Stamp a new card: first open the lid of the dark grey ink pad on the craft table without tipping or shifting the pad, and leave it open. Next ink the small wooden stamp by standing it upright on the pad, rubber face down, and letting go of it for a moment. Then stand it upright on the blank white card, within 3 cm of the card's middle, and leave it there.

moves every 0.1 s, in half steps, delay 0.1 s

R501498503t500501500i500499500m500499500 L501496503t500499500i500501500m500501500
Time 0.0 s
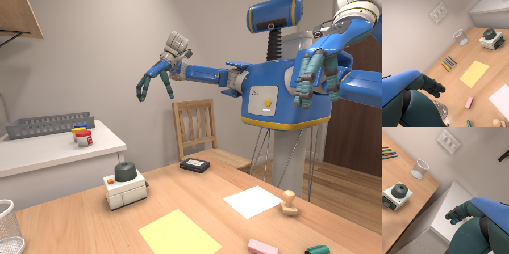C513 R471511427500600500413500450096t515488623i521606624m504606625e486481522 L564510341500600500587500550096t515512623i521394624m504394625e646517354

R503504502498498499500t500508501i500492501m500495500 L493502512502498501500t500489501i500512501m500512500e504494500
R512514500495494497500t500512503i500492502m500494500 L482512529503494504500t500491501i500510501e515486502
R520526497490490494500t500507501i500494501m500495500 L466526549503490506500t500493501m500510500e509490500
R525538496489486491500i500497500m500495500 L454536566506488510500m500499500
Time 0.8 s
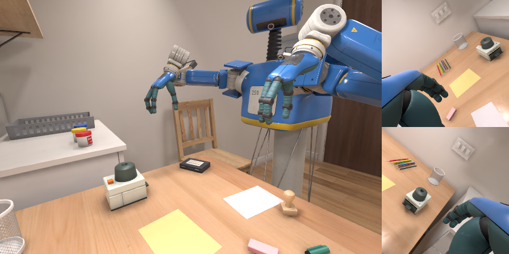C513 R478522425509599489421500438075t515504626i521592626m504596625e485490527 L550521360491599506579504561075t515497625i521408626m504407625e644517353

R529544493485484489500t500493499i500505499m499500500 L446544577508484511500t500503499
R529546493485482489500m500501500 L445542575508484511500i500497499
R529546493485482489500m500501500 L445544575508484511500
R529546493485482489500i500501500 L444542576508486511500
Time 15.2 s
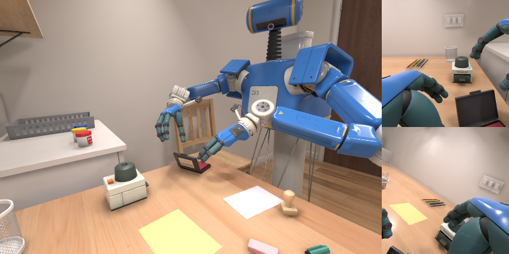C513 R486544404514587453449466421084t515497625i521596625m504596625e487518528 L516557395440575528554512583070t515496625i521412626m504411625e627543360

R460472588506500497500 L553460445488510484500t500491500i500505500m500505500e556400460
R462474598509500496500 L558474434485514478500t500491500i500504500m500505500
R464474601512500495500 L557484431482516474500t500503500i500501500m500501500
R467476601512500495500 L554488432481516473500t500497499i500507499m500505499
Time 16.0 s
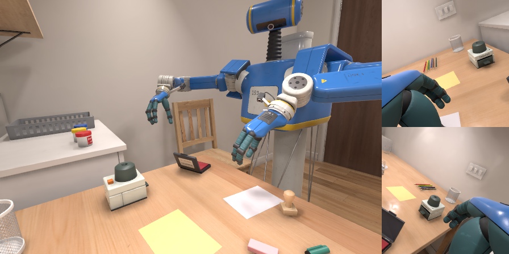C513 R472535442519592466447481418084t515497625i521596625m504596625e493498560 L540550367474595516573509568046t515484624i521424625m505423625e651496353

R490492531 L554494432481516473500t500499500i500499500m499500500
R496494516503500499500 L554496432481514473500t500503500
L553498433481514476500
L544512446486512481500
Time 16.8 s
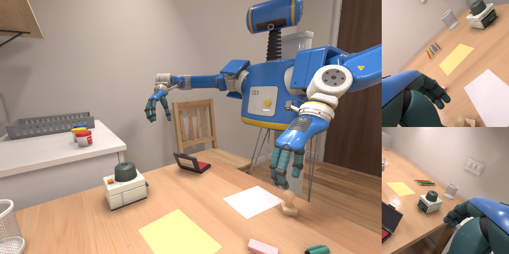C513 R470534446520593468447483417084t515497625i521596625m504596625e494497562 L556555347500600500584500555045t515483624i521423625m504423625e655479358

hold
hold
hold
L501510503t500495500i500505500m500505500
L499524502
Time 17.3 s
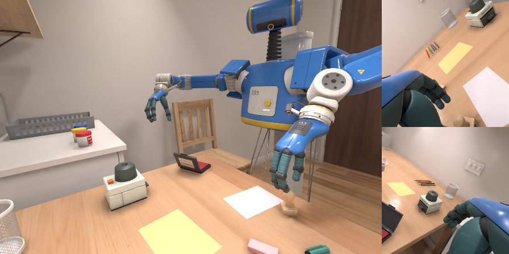C513 R470534446520593468447483417084t515497625i521596625m504596625e494497562 L556556347500600500584500555045t515483624i521423625m504423625e655480358

L501530503t500495500i500505500m500505500
L502524501t500496500i500505500m500505500
L502516501t500497500i500505500m500505500
Lt500497500i500505500m500505500
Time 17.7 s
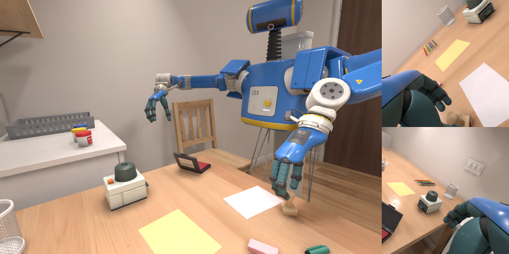C513 R470534446520593468447483417084t515497625i521596625m504596625e494497562 L556562347500600500584500555032t515477624i521430625m504430625e655486357

Lt500497500i500505500m500505500
L502498501t500497500i500505500m500505500
Lt500496500i500505500m500505500
Lt500496500i500505500m500505500
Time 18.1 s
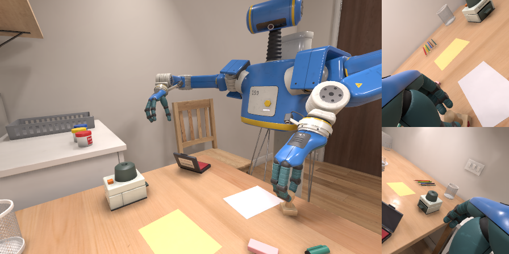C513 R470534446520593468447483417084t515497625i521596625m504596625e494497562 L556563347500600500584500555023t516474624i521436625m504437625e655486356

Lt500496500i500505500m500505500
L501496503t499501500i500505500m500501500
Li500505500
Lt500495499i500502499m501503499
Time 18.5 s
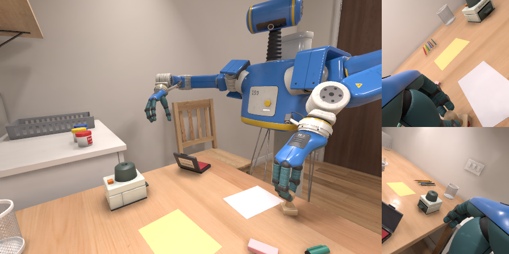C513 R470534446520593468447483417084t515497625i521596625m504596625e494497562 L556563347500600500584500555018t515473625i521441626m504440626e655486356

Lt501489497i500503498m501504498
Lt501490498i500502499
Lt501490498i500503499
Li499504498m500505498
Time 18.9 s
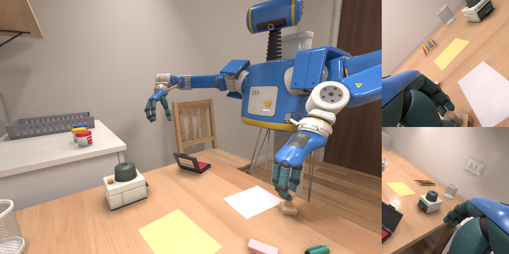C513 R470534446520593468447483417084t515497625i521596625m504596625e494497562 L555563347500600500584500555015t516471624i521442625m504440626e655486356

hold
L502488501
L502470501
L490456517
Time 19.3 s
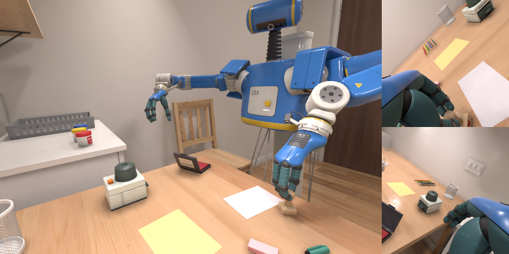C513 R470534446520593468447483417084t515497625i521596625m504596625e494497562 L556562347500600500584500555015t516471624i521442625m504440625e655485357

L471452548
L455462576
L445480591e442602465
L440494595
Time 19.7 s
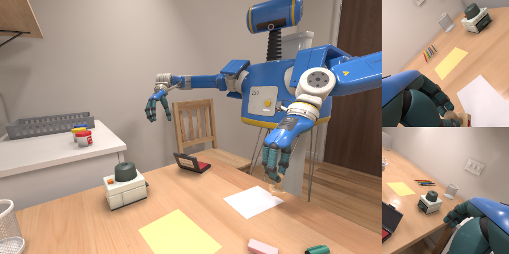C513 R470534446520593468447483417084t515497625i521596625m504596625e494497562 L549554358500600500584500555015t516471624i521442625m504440625e650495353

L438498598t501489497i500506499
L441498598t501488497m500506498
L441496598t501487497i500507498
L441496598
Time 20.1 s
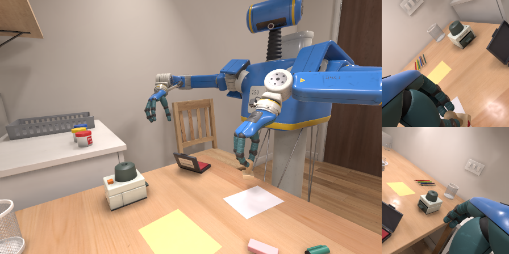C513 R470534446520593468447483417084t515497625i521596625m504596625e494497562 L536554377500600500584500555014t516470624i521442625m504440626e627515349

L441496598
L438496596
L434498594e369530534
L425498584
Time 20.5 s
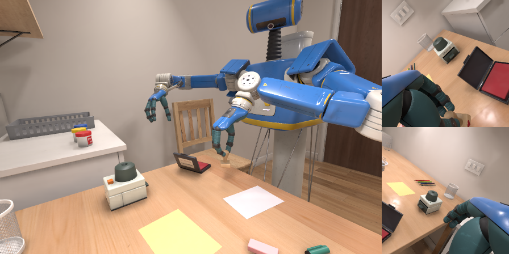C513 R470534446520593468447483417084t515497625i521596625m504596625e494497562 L524553397500600500584500555014t516470624i521443625m504440626e600524355

L415498570
L419502551
L434512536
L460520523
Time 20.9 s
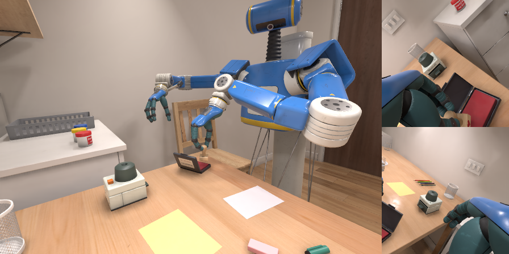C513 R470534446520593468447483417084t515497625i521596625m504596625e494497562 L507554411500600500584500555014t516470624i521443625m503440626e581527364

L483524509
L497520501t500492498i500503499
L501514498
L503506499
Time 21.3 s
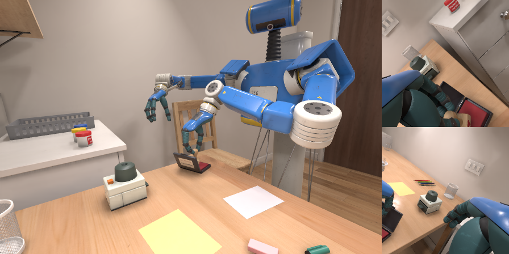C513 R470534446520593468447483417084t515497625i521596625m504596625e494497562 L503559413500600500584500555014t516470624i521442625m503440626e579529366

L503502499
Lt500491497i499504498
Lt500489497i499505498
Lt500488496i499506498m501507497
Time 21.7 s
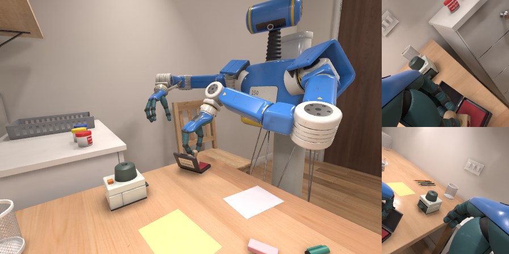C513 R470534446520593468447483417084t515497625i521596625m504596625e494497562 L503559413500600500584500555014t516470624i521442625m504440626e580529366

Lt500491498i500504499m501505498
Lt500497499i500501499m500502499
Lt500501500i500499500m500499500
Lt500503500i500497500m500497500
Lt500505500i500495500m500495500
